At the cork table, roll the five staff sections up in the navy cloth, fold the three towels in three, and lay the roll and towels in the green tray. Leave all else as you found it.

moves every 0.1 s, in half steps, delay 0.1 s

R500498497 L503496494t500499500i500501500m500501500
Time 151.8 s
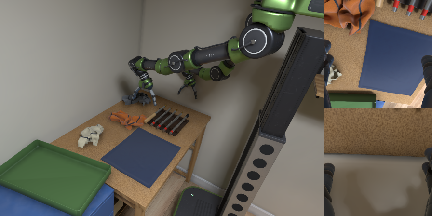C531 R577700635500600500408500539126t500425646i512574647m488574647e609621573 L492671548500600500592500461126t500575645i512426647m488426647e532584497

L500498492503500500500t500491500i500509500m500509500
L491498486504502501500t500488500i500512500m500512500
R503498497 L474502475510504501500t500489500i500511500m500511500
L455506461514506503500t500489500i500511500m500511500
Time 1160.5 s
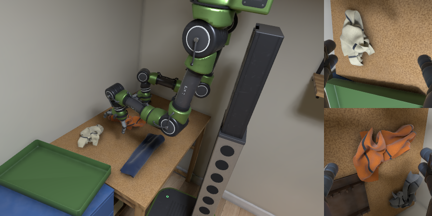C531 R480686553463590521423457547119t500431645i512568647m488568647e572632534 L451686505473588539577545454120t500569646i512432647m488432646e523630441

R474490589507500510500 L437490592513504504500
R478494579506500508500 L444494585511504503500
R485496561506500508500 L458496565508502503500
R490498541 L472496545507502501500
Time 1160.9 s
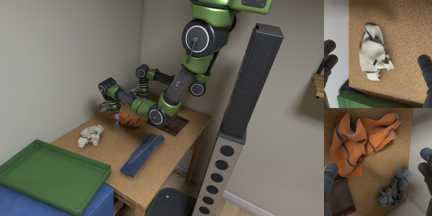C531 R475685567458588524425452545119t500431645i512568647m488568647e568631536 L440685520473585546575549455120t500569646i512432647m488432646e512626451

R497498520 L489496523
L497496508
hold
R501498499
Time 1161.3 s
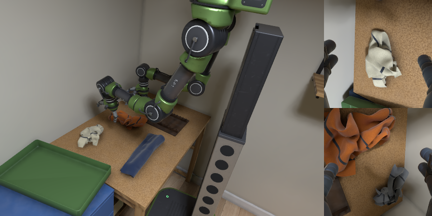C531 R475685570457587525426450545119t500431645i512568647m488568647e568631537 L439685524473584547575550455120t500569646i512432647m488432646e510625452

hold
hold
hold
B501499499
B507493489
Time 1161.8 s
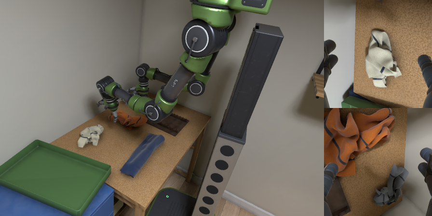C531 R474685570457587525426450545119t500431645i512568647m488568647e568631537 L439685524473584547575550456120t500569646i512432647m488432646e509625452

B518483473
B528475458
L497504514 B530472455
B525477463
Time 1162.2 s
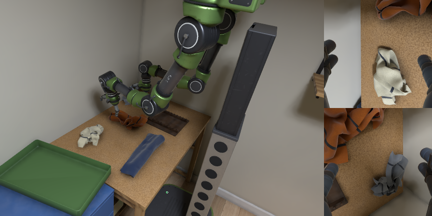C531 R479684587459586530430450551119t500431645i512568647m488568647e568631546 L439684545477583550570550449120t500569646i512432647m488432646e504625466

B514487480
hold
hold
hold
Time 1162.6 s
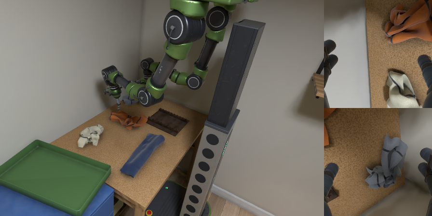C531 R482686602461587530433451555119t500431645i512568647m488568647e570631555 L440685562479584550568549445120t500569646i512432647m488432646e501626479

hold
hold
hold
hold
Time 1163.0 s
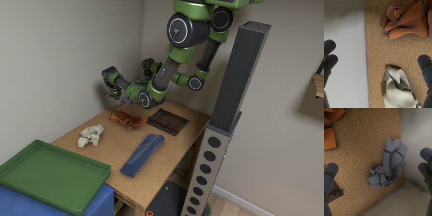C531 R482685599461587531433450555119t500431645i512568647m488568647e570631554 L440685558479584551568550446120t500569646i512432647m488432646e500625479

hold
hold
hold
hold
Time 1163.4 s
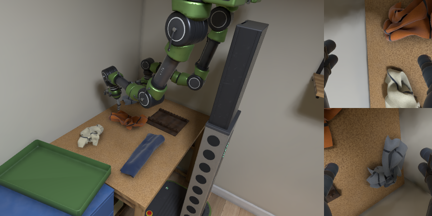C531 R482685600461587531433450555119t500431645i512568647m488568647e570631554 L440685559479584551568550446120t500569646i512432647m488432646e500625479

hold
R500502503500498500500t500507500i500493500m500494500 L500502500t500494499i500507500m500507500
R501504501500494497500t500513500i500488500m500488500 L503502497t500489499i500512500m500512500
R506508497501488496500t500512500i500488500m500489500 L510502490499498499500t500489500i500512500m500512500
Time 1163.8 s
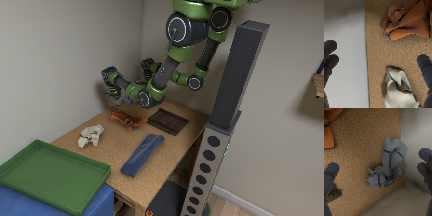C531 R482685600461587531432450554111t500435645i512564647m488564647e570631554 L440685559479584551568550446112t500566646i512437647m488436647e500625479

R508512491501480493500t500512500i500489500m500489500 L514502483500498497500t500488500i500512500m500512500
R508516489501476490500t500512500i500488500m500489500 L518504479499498496500t500488500i500512500m500512500
R510518490503472489500t500512500i500488500m500489500 L517508477499498496500t500488500i500512500m500512500
R508520491503470489500t500512500i500488500m500489500 L517510477499498496500t500488500i500512500m500512500
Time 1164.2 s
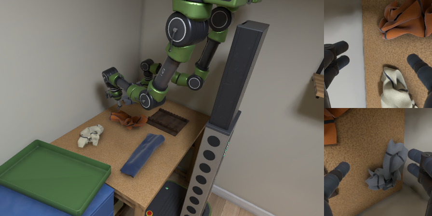C531 R483688599462589526423454544077t500453645i512547647m488548647e569631555 L442686556480585550569548446078t500549646i512454647m488454647e502626477

R508522491503468489500t500512500i500488500m500488500 L517510477499498496500t500488500i500512500m500512500
R508522491501468487500t500512500i500488500m500488500 L517508477500498494500t500493500i500505500m500506500
R510522493501468487500t500512500i500488500m500488500 L520508477t500494499i500505499m500505499
R510520493503468489500t500511500i500488500m500488500 L518508476499498496500t500497500i500503500m500503500
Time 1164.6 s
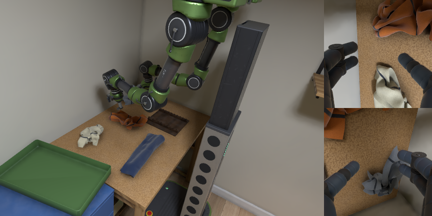C531 R484692597464591520413459528049t500467646i512533647m488534647e568631555 L445688552482585549571545447057t500538645i512463646m488464646e504628474

R510522490503468489500t500505500i500495500m500493500 L518508476499498496500t500494499i500505500m500505500
R510522490504468487500t500504500i500495500m500494500 L518508476499498496500t500485497i500512498m500512498
R510522490504470487500t500503499m500498499 L518510476499498496500t500497500i500502500m500502500
R508522491504470487500t500510497i500492498m500493498 L518508476499498496500t500503501i500498501m500498501
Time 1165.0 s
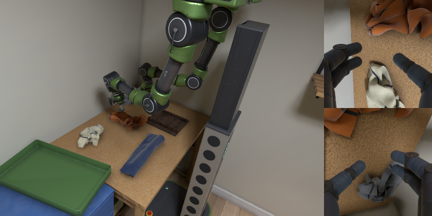C531 R486696596467593515407465510034t500474645i512525647m488526647e567631555 L448690548484586548573543447038t500527644i512472645m488472645e507629471

R508522491501470487500t500503499i500498499m500497499 L517508477499498496500
R508522491501468487500t500498501i500501500m500499501 L518508476500498494500
R508520491503468489500m500501501 L520508477500496494500i500499500m500499500
R508520491503468489500 L520508477499496496500
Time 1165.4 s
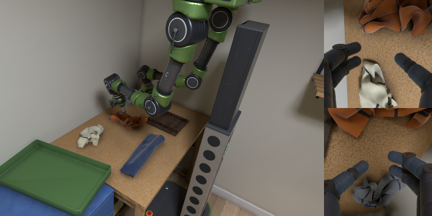C531 R487700595471595511404472494029t500477645i512523646m488524646e566630555 L451691545486587548575541448049t500533645i512467647m488468647e509629469

R508522491503468489500 L518508476499498496500
R508522491503468489500 L518510476499498496500
R508522491503468489500 L517508477499498496500
R510522490503470489500 L517508477499498496500
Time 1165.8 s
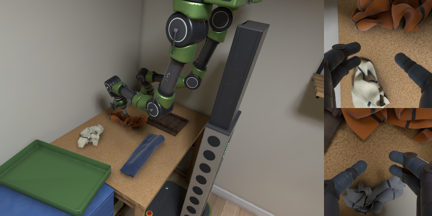C531 R488704593476597507406478475032t500475645i512524646m488524647e565630555 L454693541487587547577539449049t500534645i512467647m488467647e511630467

R508522489503470489500 L518508476499498496500
R510522490504470487500 L518508476499498496500
R508522491504468487500 L520508477500498494500
R508522491501468487500 L520510477499498493500
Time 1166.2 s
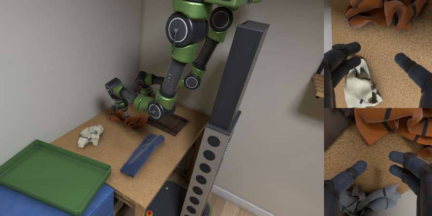C531 R490708592483598505411487456032t500475645i512524646m488524647e564630554 L457694537489588546579536450049t500534645i512467647m488467647e514631463

R508522491501468487500 L518510479
R508520491503468489500 L517508477499498496500
R508520491503470489500 L517508477499496496500
R507520490503472489500 L517508477
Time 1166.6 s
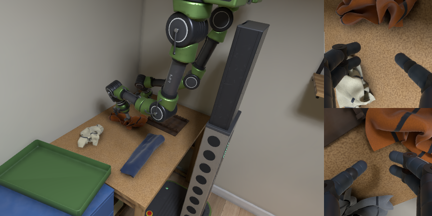C531 R491712590488599503419493441032t500475645i512524646m488524647e563630554 L459696534491589545580533450049t500534645i512467647m488467647e516631462

R506518491501474490500 L515506482499498496500
R506512494501480493500 L511504486
R504508496501486496500 L508504489
R503504497 L506502494
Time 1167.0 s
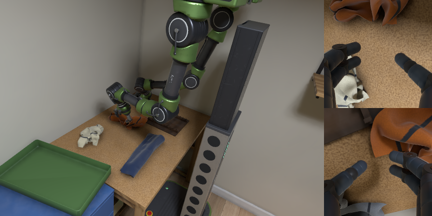C531 R492715589494600503429498430032t500475645i512524646m488524647e562630554 L462697530493589544581531451049t500534645i512467647m488467647e518632460

hold
hold
R503504500
R503508500
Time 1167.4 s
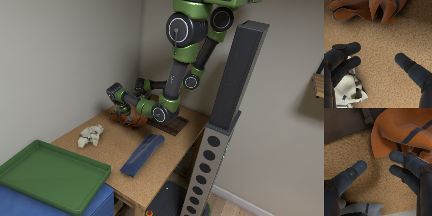C531 R492715589494600503430498429032t500475645i512524646m488524647e562630554 L462697530493589544581531451049t500534645i512467647m488467647e518632460

R503520497499500499500
R503530497
R503540497500500497500
R503544497500500497500
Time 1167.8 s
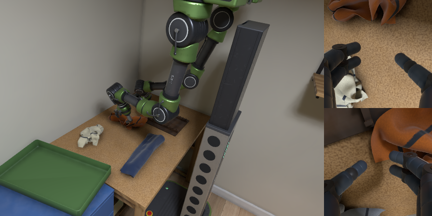C531 R493720589495600503430499429032t500475645i512524646m488524647e559629554 L462697530493589544581531451049t500534645i512467647m488467647e518632460

R503544497497500497500
R503540497
R501530499499500499500
R503520497
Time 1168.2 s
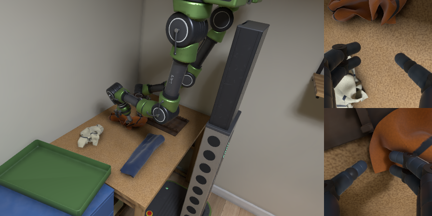C531 R493727589497600501430499429032t500475645i512524646m488524647e554628556 L462697530493589544581531451049t500534645i512467647m488467647e518632460

R501510499
hold
hold
hold
Rt500504500i500497500m500496500
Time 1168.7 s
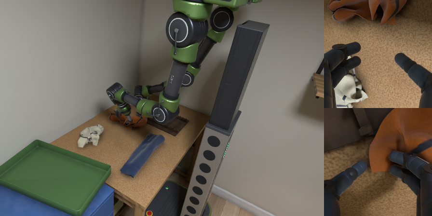C531 R493729588497600502430499429032t500475645i512524646m488524647e553627556 L462697530493589544581531451049t500534645i512467647m488467647e518632460

Rt500505500i500496500m500495500
Rt500505500m500495500
Rt500505500i500496500m500495500
Rt500505500i500496500m500495500
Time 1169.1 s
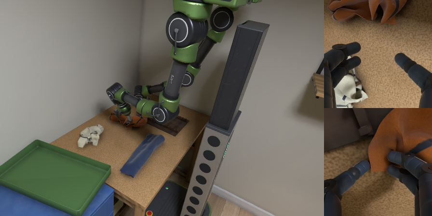C531 R493729588497600502430499429024t500479646i512521646m488520647e553627556 L462697530493589544581531451049t500534645i512467647m488467647e518632460

Rt500505500i500496500m500495500
Rt500505500i500496500m500495500
Rt500506500i500496500m500495500
R501500499t500506500i500496501m500494500
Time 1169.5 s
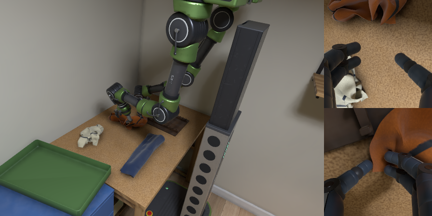C531 R493729589497600502430499429015t500484646i512517646m488516647e553627556 L462697530493589544581531451049t500534645i512467647m488467647e518632460

Rt500506499i500496500m500493499
Rt500506500i500495500m500494500
Rt500506500i500494500m500494500
Rt500505500m500494500
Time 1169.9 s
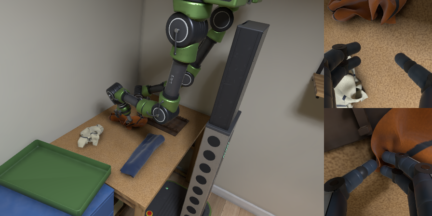C531 R492729588497600502430499429003t500491646i512513647m488509647e553627556 L462697530493589544581531451049t500534645i512467647m488467647e518632460

Rt500506500i500494500m500494500
Rt500506499i500494499m500493499
Rt500504499i500493499
Rt500502498i500492499m500497498
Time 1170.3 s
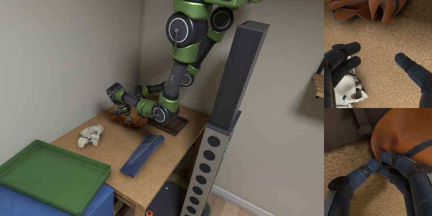C531 R493728588497600502430499429000t500494647i512510648m488506648e553627556 L462697530493589544581531451049t500534645i512467647m488467647e518632460

Rm500497498
Rt500508497i500494498m500493497
Rt500517492i500489494m500486494
Rt500524486i500483490m500480490
Rt500525485i500481490m500479489
hold
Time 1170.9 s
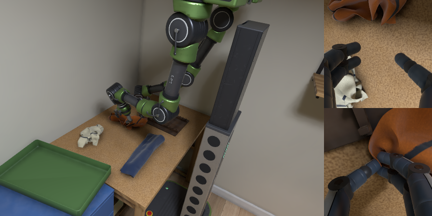C531 R493729588497600502430499429000t500496645i512507647m488503647e553627556 L462697530493589544581531451049t500534645i512467647m488467647e518632460

hold
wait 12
R503494500
R504486501
R506470506
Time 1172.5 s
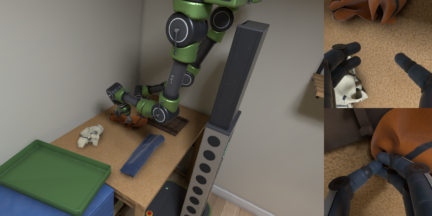C531 R493728588497600502430499429000t500498644i512506646m488501646e553627556 L462697530493589544581531451049t500534645i512467647m488467647e518632460

R506458508
R507448510
R509448511t500520488
R506456508
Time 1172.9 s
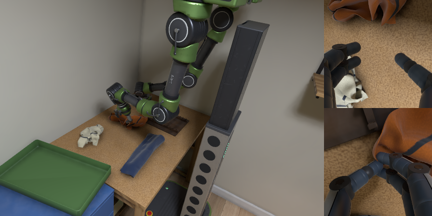C531 R494721590497600502430499429000t500499644i512506646m488501646e558629555 L462697530493589544581531451049t500534645i512467647m488467647e518632460

R506470506
R503482503
R501492501
hold
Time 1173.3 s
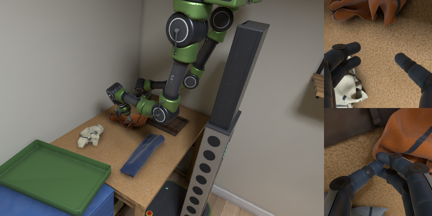C531 R494716591497600502430499429000t500499644i512506646m488501646e561630555 L462697530493589544581531451049t500534645i512467647m488467647e518632460

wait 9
R503496500500504500500 L503500500t500497500i500504500m500504500
R503494500499508501500 Lt500495500i500505500m500505500
R504490501499514504500 L506502503i500505500m500505500
R504488501499522507500 L507502504497498500500t500495500i500505500m500505500
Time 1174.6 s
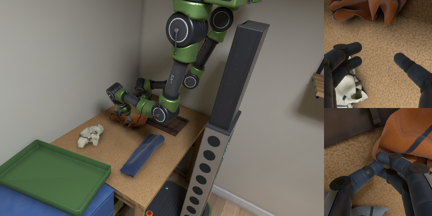C531 R494716591497600502428499430000t500499644i512506646m488501646e561630555 L462698530493589544581531451045t500531645i512470647m488470647e518632460

R507484501499528510500 L510504507i500503499m500503499
R508482503499532510500 L511504508t500489497i500509498m500509498
R508480503497534511500 L511504508t500497499i500503499m500503499
R507478504497536511500 L511504508t500492498i500507499m500507499
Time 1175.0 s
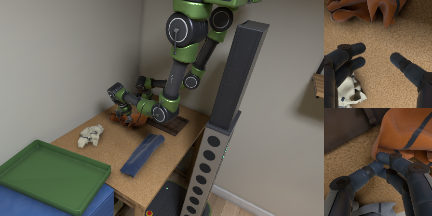C531 R495714592492600502419495442000t500499644i512506646m488501646e563630555 L463698531492590543582530451032t500525645i512475646m488475646e518632460

R508478503497536511500 L511504508497500500500t500504502i500497501m500497501
R508478503497536508500 L513504510
R508478503497536508500 L511504508
R506478503497536511500 L511506508
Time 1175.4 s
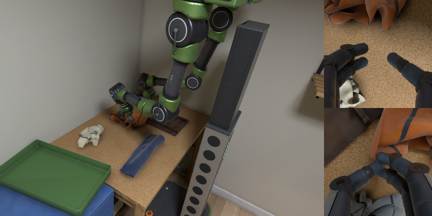C531 R496710592486599502409488460000t500499644i512506646m488501646e566631554 L465699533492590542582530451030t500524645i512477646m488477646e518632460

R508478503497538511500 L511506508499500501500t500501500
R508480503497536511500 L511504508497500500500
R508480503497536511500 L511504508
R508478503497536511500 L511504508
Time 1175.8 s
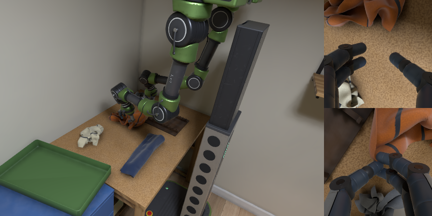C531 R497707593481598505403482481000t500499644i512506646m488501646e569631554 L467700535492591541582530451033t500526646i512475646m488475646e518632461

R507478501497536511500 L513506510499498501500
R507478501497536511500 L513504510
R507480501497536511500 L511504508497498500500
R508480503497536511500 L511504508
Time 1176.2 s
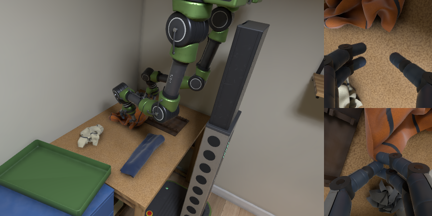C531 R498703594475597508403475502000t500499644i512506646m488501646e572631553 L468701536491591540582529451034t500526646i512475646m488475646e518631461

R507480501497536511500 L511504508
R507478501497536511500 L511506508497500500500
R507478501499536510500 L511504508
R507478501499536510500 L511504508
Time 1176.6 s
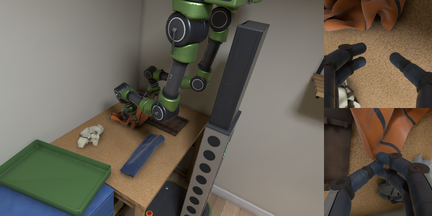C531 R499699594471595513409468526000t500499644i512506646m488501646e576632552 L470703538492592538582528451034t500526646i512475646m488475646e517631462

R507480501497534508500 L510504507
R507484501497530508500 L510504507
R504486501499522507500
R503490500500514506500 L506502503
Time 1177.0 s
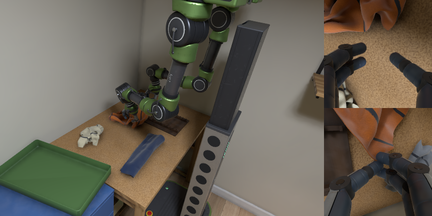C531 R500696595469594517416465542000t500499644i512506646m488501646e578632551 L472703540492592538582528451034t500526646i512475646m488475646e517631463

R503494500500508503500 L503500500499500501500
hold
hold
hold
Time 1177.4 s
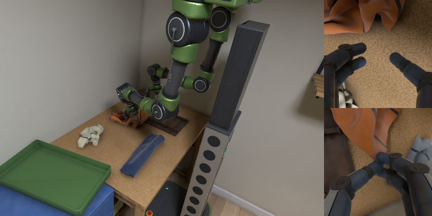C531 R500695595468593519420463547000t500499644i512506646m488501646e579632550 L472704540491592537582528451034t500526646i512475646m488475646e517631463

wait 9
L503504503499500499500t500502500i500498500m500498500
L506508508499500496500t500504500i500496500m500496500
L510518518496500493500
L513528527493500490500
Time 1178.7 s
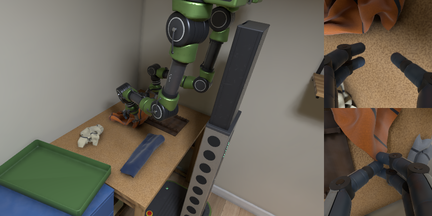C531 R500695595468593519420463548000t500499644i512506646m488501646e579632550 L473705541492593537583526450039t500528646i512473646m488473646e517631464

L516538535489498489500
L519544541487498487500
L519542541487500487500
L517538537490500487500
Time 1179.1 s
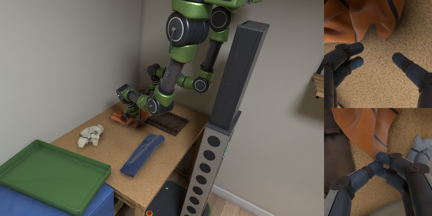C531 R500695595468593519420463548000t500499644i512506646m488501646e579632550 L475712547499595530584517449041t500530646i512471646m488471646e512629472

L513528527493500490500
L511518517
L506508508497500497500
hold
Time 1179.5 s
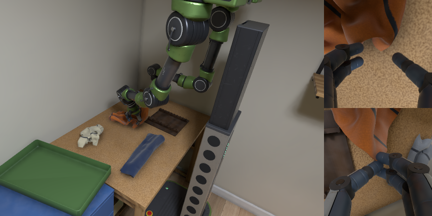C531 R500695595468593519420463548000t500499644i512506646m488501646e579632550 L477717552504596526585511449041t500530646i512471646m488471646e506626481

L501500499
hold
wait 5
R501492499500500503500 L497496494503500500500t500508500i500492500m500492500
R500482497503500506500 L494494489504500501500t500509500i500491500m500491500
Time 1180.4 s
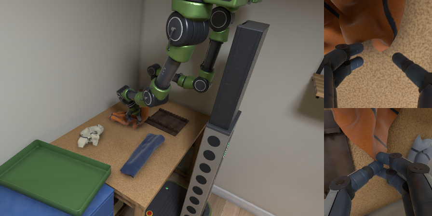C531 R500695595468593519420463548000t500499644i512506646m488501646e579632550 L478717552504597526585510449041t500530646i512471646m488471646e505626482

R500466497506500508500 L487490479508500503500t500508500m500492500
R497450494509500514500 L481486468513502504500
R496436493510500518500 L476482459516502504500
R493428490513500521500 L473480453518502504500
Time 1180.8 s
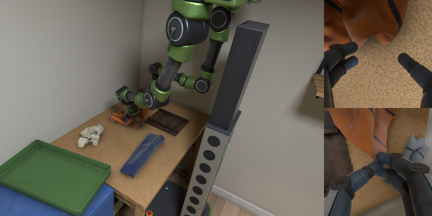C531 R500691595464591521422458547000t500499644i512506646m488501646e581632549 L476716549503595530585513449059t500539646i512463646m488463646e507627478

R490424487514500523500 L474478452520502506500
R489426486514500523500 L477480452520502506500
R487428485514500523500 L481478456520502506500
R487432485513500524500 L483478458518504507500
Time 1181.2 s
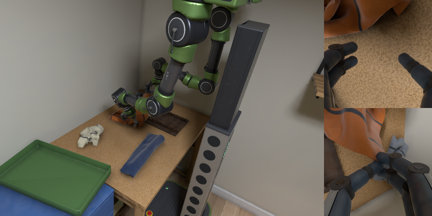C531 R498678593453584528428445543000t500499644i512506646m488501646e587632546 L471712542501592540584521450060t500539646i512463646m488462646e512630468

R484432482511500523500 L487478459520504508500
R482436479511500520500 L491480460520504511500
R479436473510500518500 L496480462521504513500
R477440469510500518500 L498478462521506513500
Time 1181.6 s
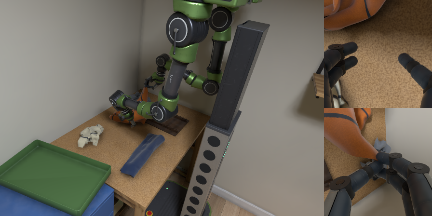C531 R494665590442574535437432538000t500499644i512506646m488501646e592631544 L468708534498585552581532451060t500539646i512463646m488462646e519632459

R474440463510500518500 L503478460521506513500
R470442459511500520500 L507478459520506514500
R467444453511500520500 L511480460521504515500
R464446451510500518500 L515480462521504515500
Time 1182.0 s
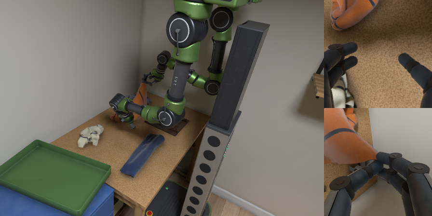C531 R490656585436566539443425534000t500499644i512506646m488501646e594631544 L468705529494579561577543453060t500539646i512463646m488462646e525632454

R466452452509500517500 L517482466521504513500
R469458455509500514500 L517484472517504511500
R476470465507498513500 L513488479513504507500
R484478476 L511490486509502506500
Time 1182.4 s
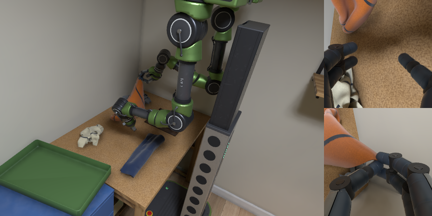C531 R483647577430557543451418530000t500499644i512506646m488501646e594631547 L470701523490570571572554457060t500539646i512463646m488462646e535631448

R493490487
hold
R501498499501500501500
hold
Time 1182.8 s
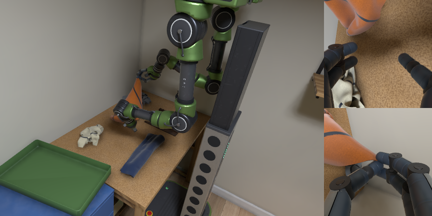C531 R481645574427554543454416528000t500499644i512506646m488501646e593631547 L471700521489567573570557458060t500539646i512463646m488462646e538631447

hold
hold
hold
hold
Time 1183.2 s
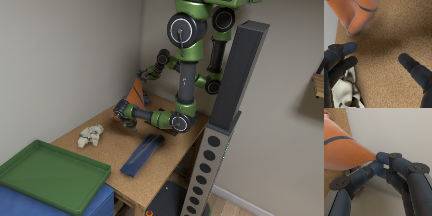C531 R481645574427553543454415527000t500499644i512506646m488501646e593631547 L471700521489567573570557458060t500539646i512463646m488462646e538631447

hold
hold
hold
hold
